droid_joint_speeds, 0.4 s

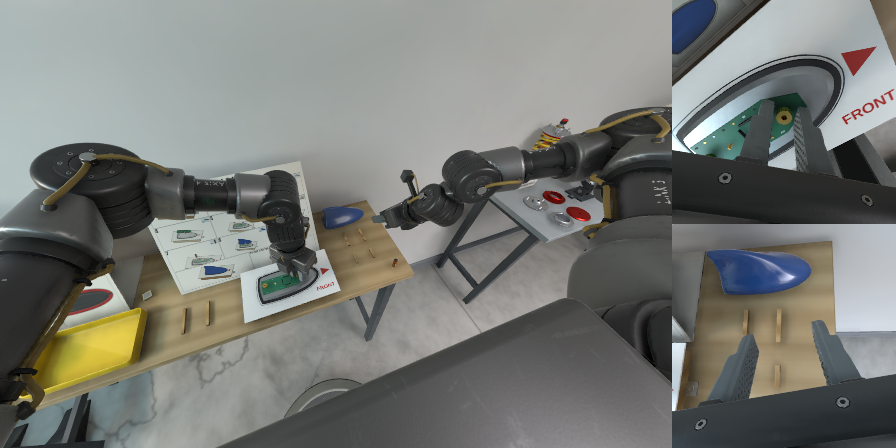R joints 100 61 -118 133 -43 -42 -46, 512 -308 146, 65 14 -74, 21 -98 0, 50. L joints 93 -6 -111 92 -69 3 -41, 454 -26 61, 0 0 -100, -74 -67 0, 20. Torso joints 782. Base. Camera 125 -25 626, 63 -22 -75, -32 -95 0

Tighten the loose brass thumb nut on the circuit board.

[0.00, 0.00, 0.02, 0.00, -0.02, 0.00, 0.01, 0.55, -0.01, 0.01, 0.02, 0.01, -0.01, -0.03, 2.11, 0.82, -0.002, 0.000, 0.000, 0.000]
